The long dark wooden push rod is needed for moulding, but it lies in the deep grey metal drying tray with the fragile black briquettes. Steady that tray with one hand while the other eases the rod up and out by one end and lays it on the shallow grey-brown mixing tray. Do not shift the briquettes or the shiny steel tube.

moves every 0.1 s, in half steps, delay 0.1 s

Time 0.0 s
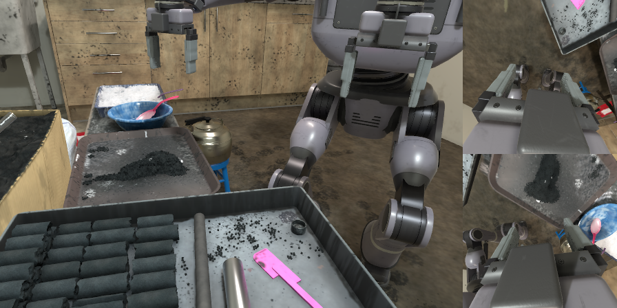C526 R467537439500600499411500545094e471497510 L563534377499600500411499545094e632489359

hold
R500504500 L500504500
R500518500e500518500 L500518500e500518500
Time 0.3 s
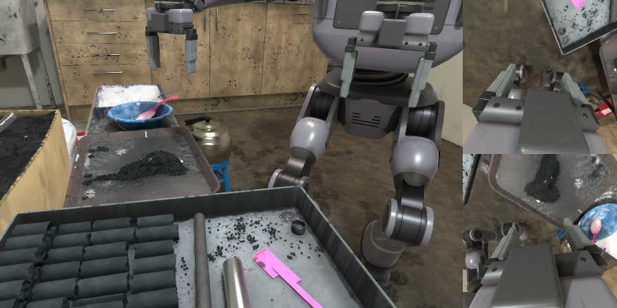C526 R467537439500600499411500545094e471497510 L563534377499600500411499545094e632489359

R500534500e500536500 L500534500e500534500
R500546500e500544500 L500546500e500546500
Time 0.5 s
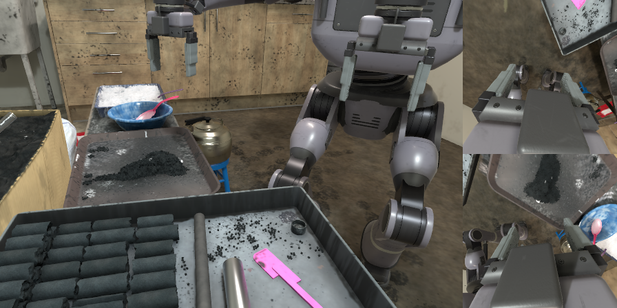C526 R467540439500600499411500545094e471498510 L563537377499600500411499545094e632491359

R500552500e500542503 L500552500e500548500
R500552500e501544501 L500552500e500548500
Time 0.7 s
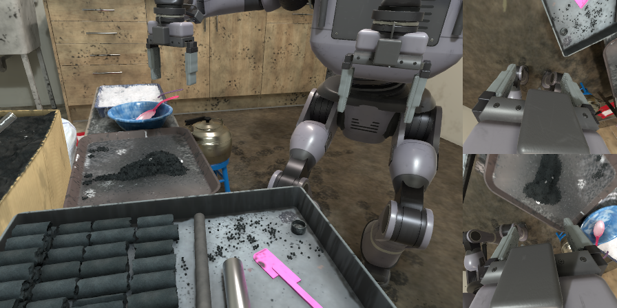C526 R467546439500600499411500545094e471503510 L563542377499600500411499545094e632496359

R500542500e500540500 L500542500e500542500
R500538500e500540500 L500538500e500540500
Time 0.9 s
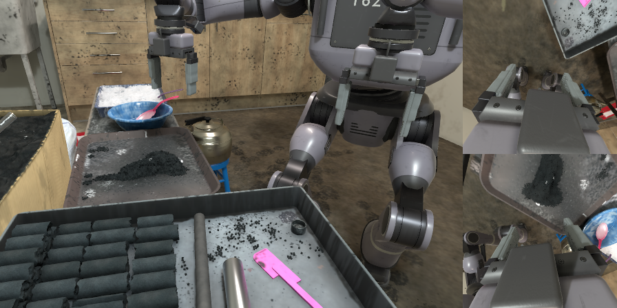C526 R467551439500600499411500545094e471508511 L563548377499600500411499545094e632501359

R500538500e500540500 L500538500e500540500
R500538500e500540500 L500538500e500538500
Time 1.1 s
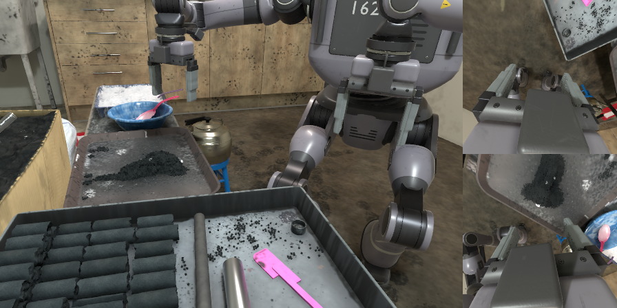C526 R467555439500600499411500545094e471512511 L563552377499600500411499545094e632505359

R500528500e499538499 L500528500e499532499
Re499524499 Le500518500
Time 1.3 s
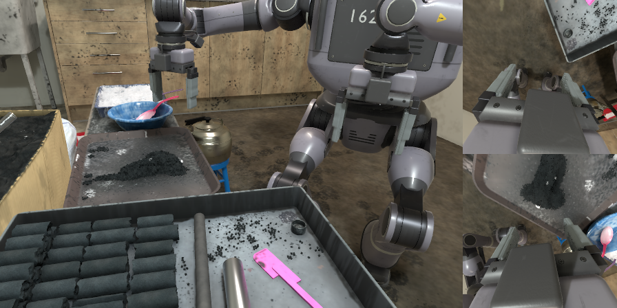C526 R467559439500600499411500545094e471516511 L563556377499600500411499545094e632510359

hold
hold
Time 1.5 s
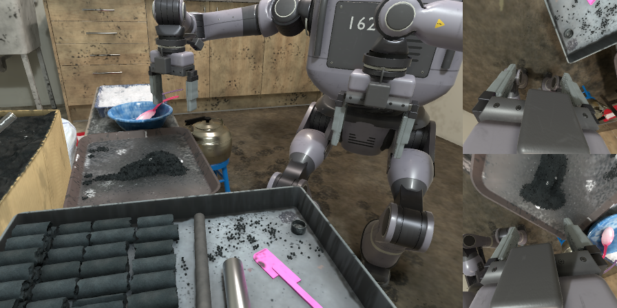C526 R467560439500600499411500545094e471519510 L563556377499600500411499545094e632512359

hold
hold
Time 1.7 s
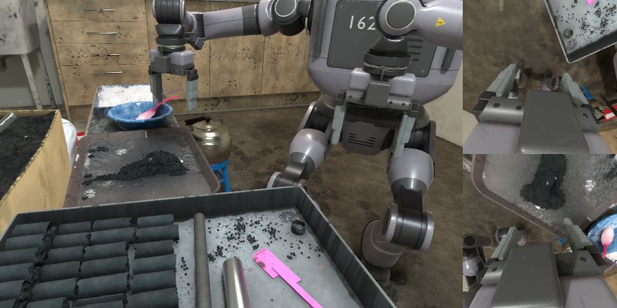C526 R467560439500600499411500545094e471519510 L563556377499600500411499545094e632512359

R505506486500496500491 L497506500500496500492
R510512469500492500482 L492512500500492503483
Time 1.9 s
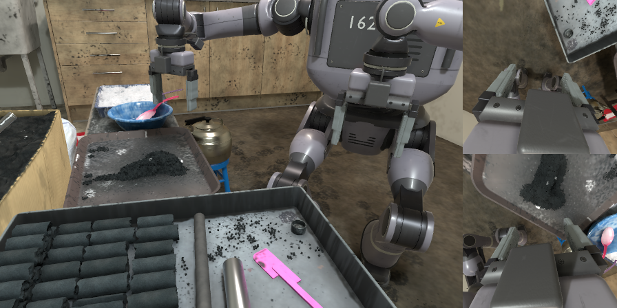C526 R467560439499600499411500545094e471519510 L563556377499600500411499545094e632512359

R517518444500488500500e495544438 L486518500500486503500
R522520427500484500472e493530422 L483522500502480504474
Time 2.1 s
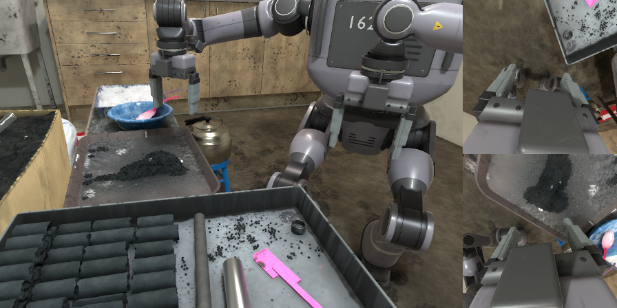C526 R468561435500600499409500542094e471524506 L561558377498600500409498541092e632512359

R526524414500480500500e495520412 L480526498502478504500
R527526407500480500491e500518409 L480528498500476506492
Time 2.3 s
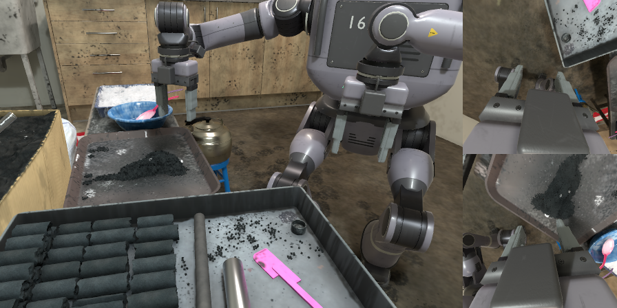C526 R471564426500600500407500536066e470527498 L559561377497600501406497534068e631514360

R527528404500480500500e506518409 L479530499500476506500
R528526406500478500491e510510411 L477530501500476506491
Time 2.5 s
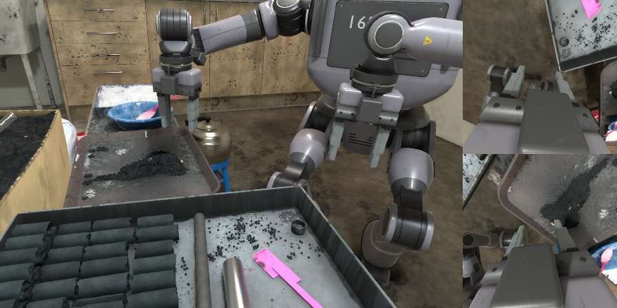C526 R474566416500600500404500528057e470529488 L557564377495600500403495525060e630516360

R527526407500478500500e516508413 L479528499500474506500
R527526407499478499491 L479528499500474506491
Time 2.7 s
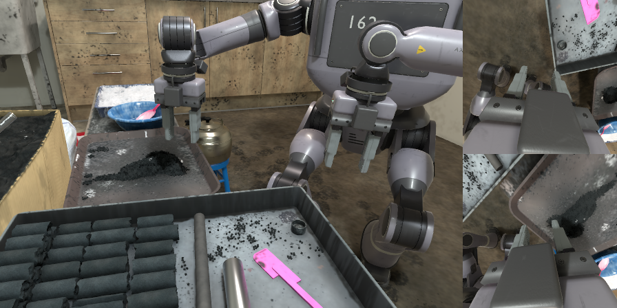C526 R477569406500600501402500520048e471531478 L555567377493600500402493516051e629517361

R528528406497480500500 L479528499500476506500
R528528406499480501497 L477528501500476506500
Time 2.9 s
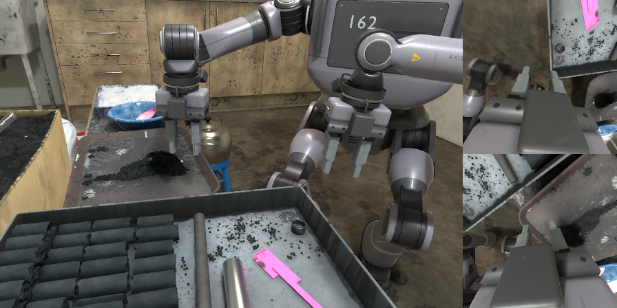C526 R480572396500600500401500512039e474532468 L552570377491600499401491507042e628519362

R528526406500478500500 L479528499500476506500
R528526409499478499500 L477528498500476506500
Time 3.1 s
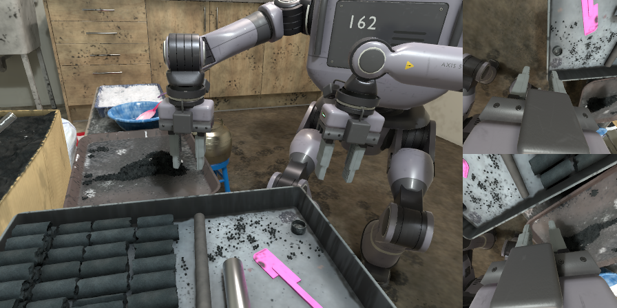C526 R483575385500600501400500504036e478533459 L550573377489599499401489497042e627521362

R526526414499480499500 L480526498500478506500
R522524424497484500500 L482522499500480506497
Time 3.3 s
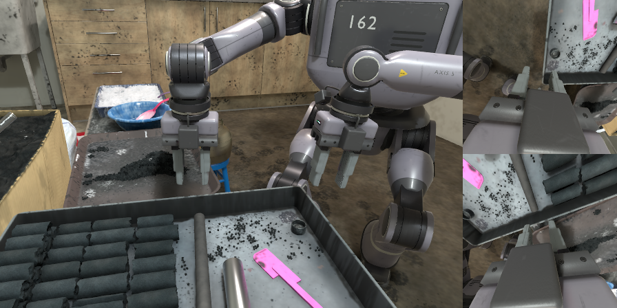C526 R486578373500600501400500494036e486532445 L547576376487599498402487487042e625524364

R517518442497488500500 L487518499502484504497
R510512463500492500500 L492512500500490503497
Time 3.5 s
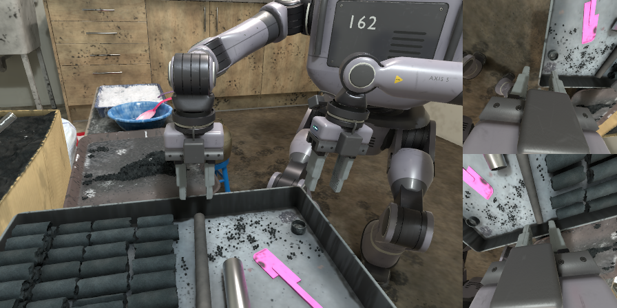C526 R488580368500600500400500491036e488531441 L546578376486599497403485481042e625525364

R504506481500496500500 L496504499499496501497
R503502494
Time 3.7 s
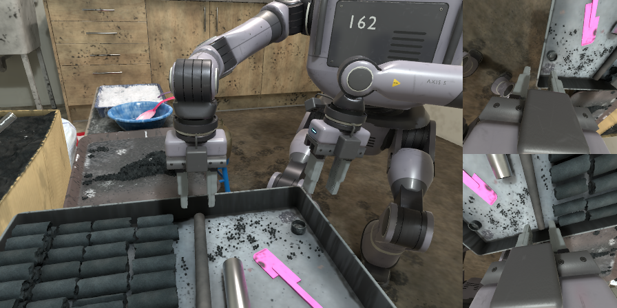C526 R489581364500600501401500488036e493530436 L545579376485599497404484479039e624526365

R500500500 L500500500500500500500
hold
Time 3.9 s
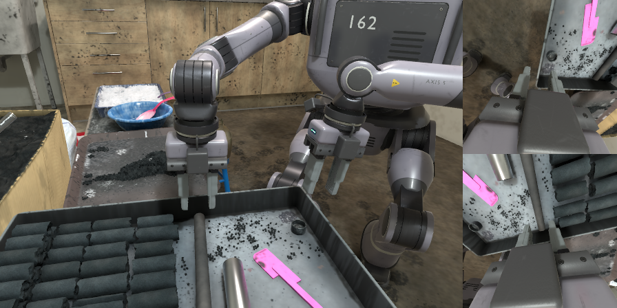C526 R489581364500600500401500488036e493530436 L545579376485599496404484479039e624526365

hold
hold
R500508500 L499512501
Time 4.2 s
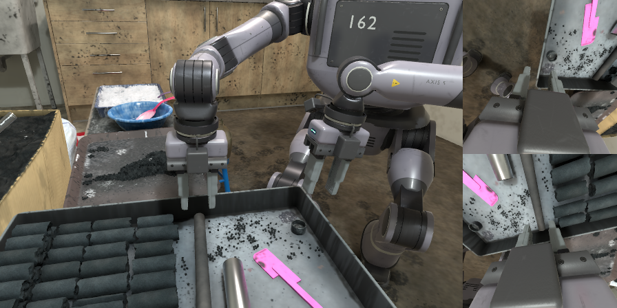C526 R489581364500600500401500488036e493530436 L545579376485599496404484479039e624526365

R503516500 L497524500
R503526500 L494538500
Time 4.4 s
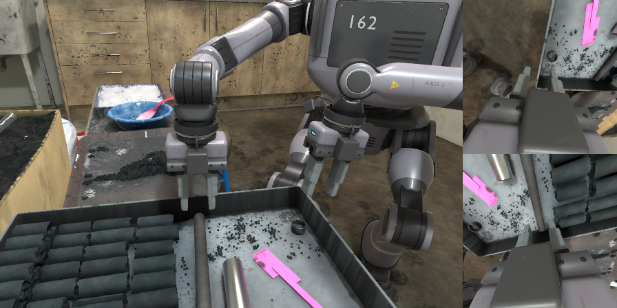C526 R489582364500600500401500488036e493530436 L545581376485599497404485478039e624527365

R501534501 L493544499
R500538500 L493542499
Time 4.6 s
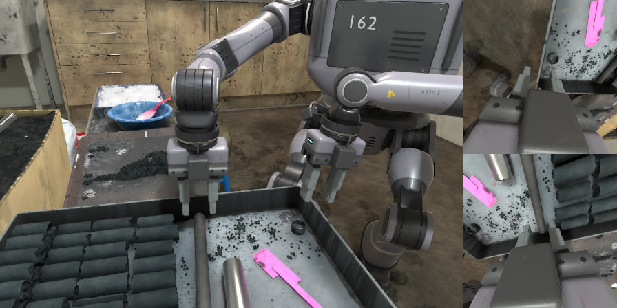C526 R489585364500600500401500488036e493531436 L544585376485599497404485479039e623528366

R500538500 L496532499501500501461e496510504
R500536500 L497518500
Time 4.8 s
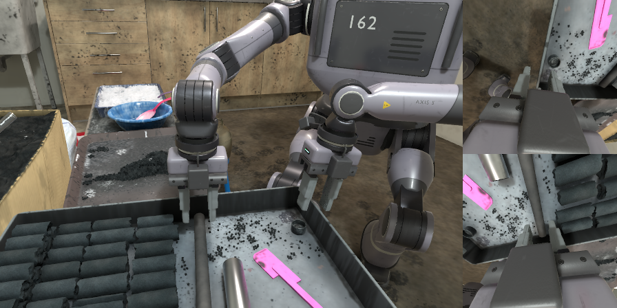C526 R489589364500600500401500488036e494533436 L543589376485599497404485478039e623531367

R500530500
R500520500
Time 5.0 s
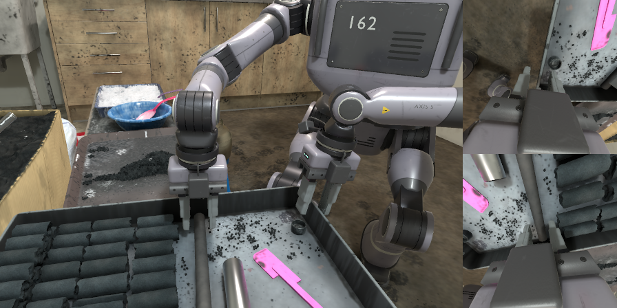C526 R489593364500600500401500488036e495535436 L543591376485599497404484478039e623531367

R501514501
R500508500
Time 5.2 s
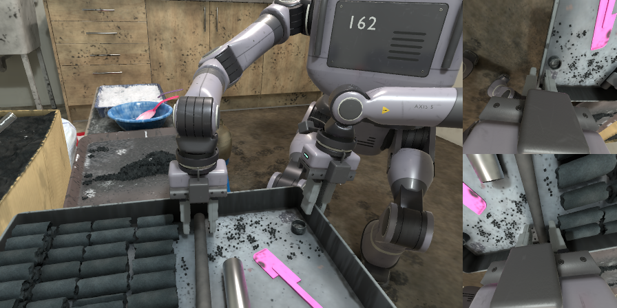C526 R489594364500600500401500488036e496535436 L543591376485599497404484478005e623531367

hold
hold
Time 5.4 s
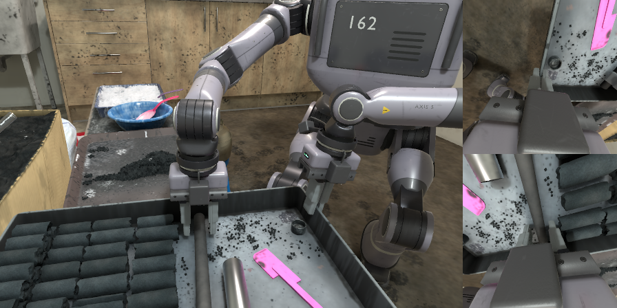C526 R489595364500600500401500488036e496536436 L543591376484599497404484478005e623531367

hold
hold
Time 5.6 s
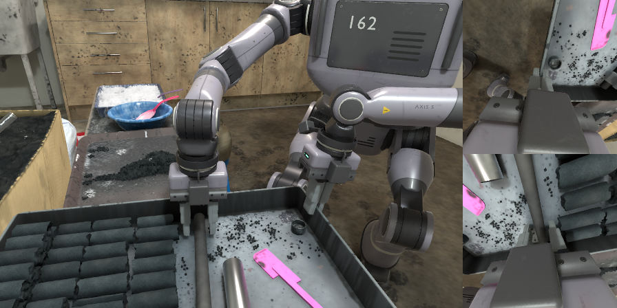C526 R489595364500600500401500488036e496536436 L543591376484599497404484478005e623531367

hold
R500502500
R500508500
R500512500
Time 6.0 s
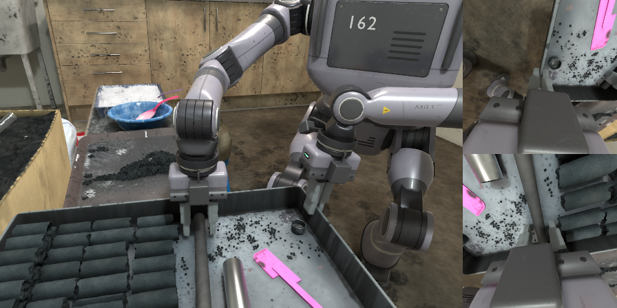C526 R489596364500600500401500488036e496536436 L543591376484599497404484478005e623531367

R500512500
R500512500
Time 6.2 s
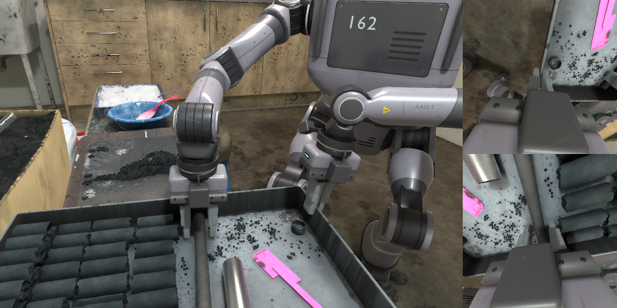C526 R489597364500600500401500488036e496536436 L543591376484599497404484478005e623531367

R501512501
R500512500
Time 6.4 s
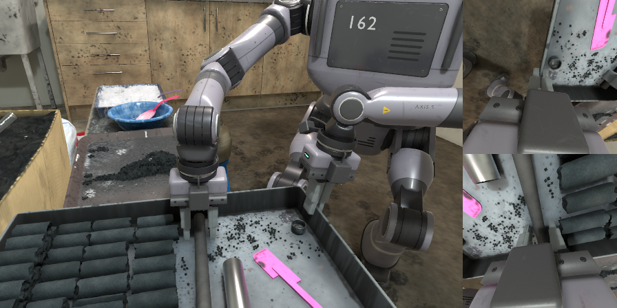C526 R489598364500600500401500488036e497536436 L543591376484599497404484478005e623531367

R500510500
R500500500 L500500500500500500500
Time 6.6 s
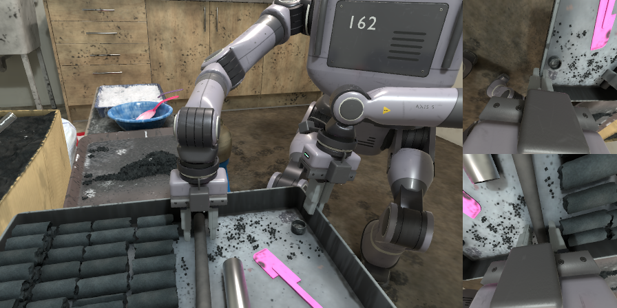C526 R489598364500600500401500488036e497537436 L543591376484599497404483478005e623531367

hold
hold
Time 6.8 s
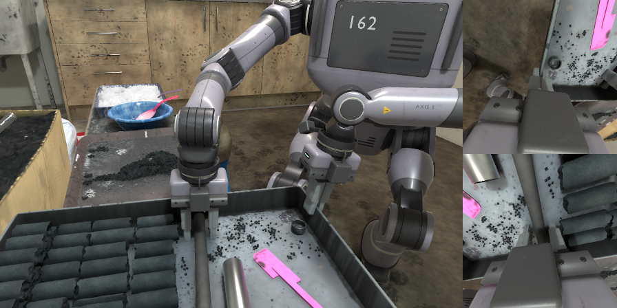C526 R489598364500600500401500488036e497537436 L543591376483599497404483478005e623531367

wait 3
R500500500500500500464
R500498500
hold
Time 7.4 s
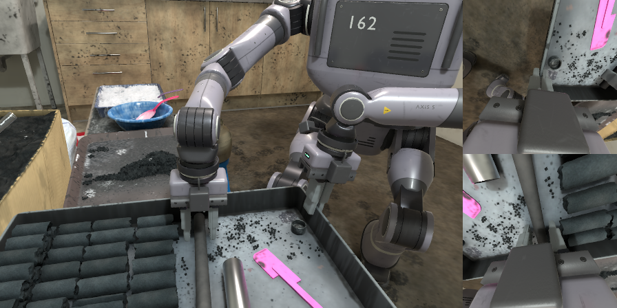C526 R489598364500600500401500488036e497537436 L543591376483599497404483478005e623531367

hold
hold
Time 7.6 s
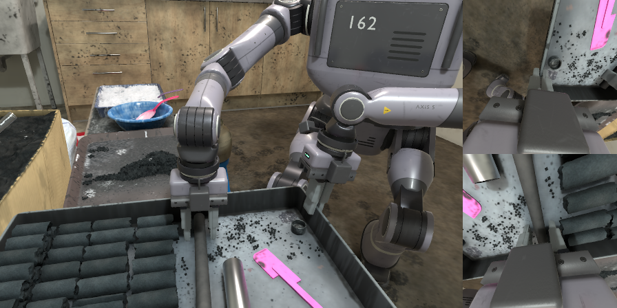C526 R489598364500600500401500488033e497537436 L543591376483599497404483478005e623531367

hold
hold
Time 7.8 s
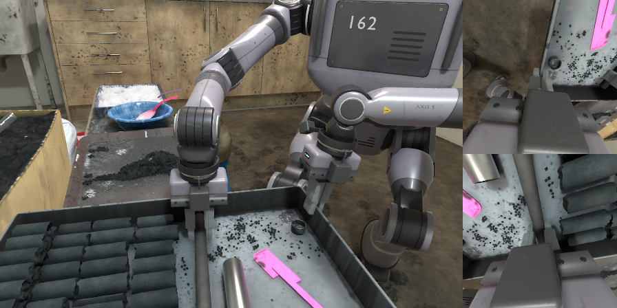C526 R489598364500600500401500488021e497537436 L543591376483599497404483478005e623531367

hold
hold
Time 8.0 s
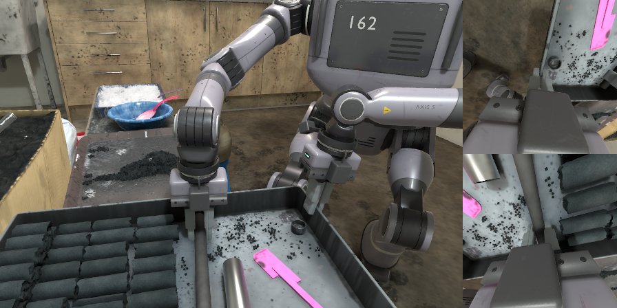C526 R489598364500600500401500488021e497537436 L543591376483599497404483478005e623531367

R500494500
R500486500
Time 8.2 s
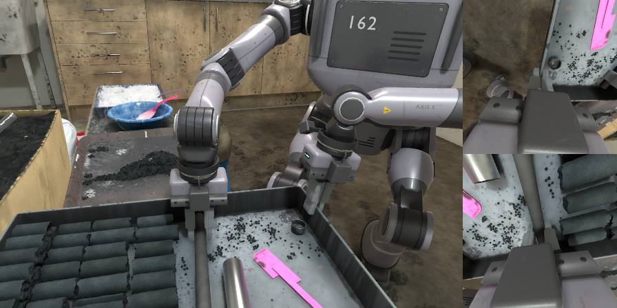C526 R489598364500600500401500488021e497537436 L543591376483599497404483478005e623531367

R499476499
R499466499
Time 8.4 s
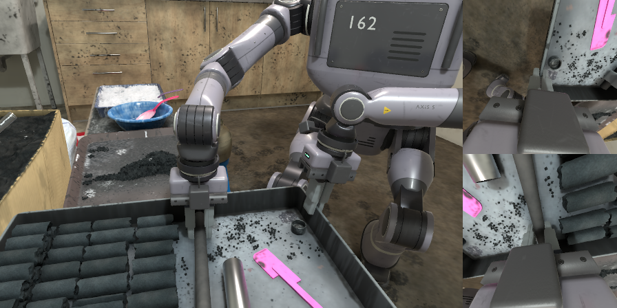C526 R489597364500600500401500488021e496536436 L543591376483599497404483478005e623531367

R501454499499500499500
R501446499
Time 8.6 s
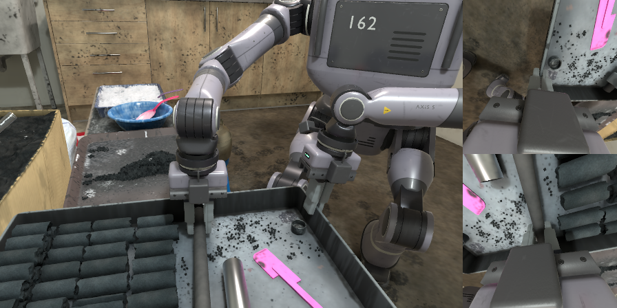C526 R489593364500600500401500488021e496535436 L543591376483599497404483478005e623531367

R499446499
R500452500
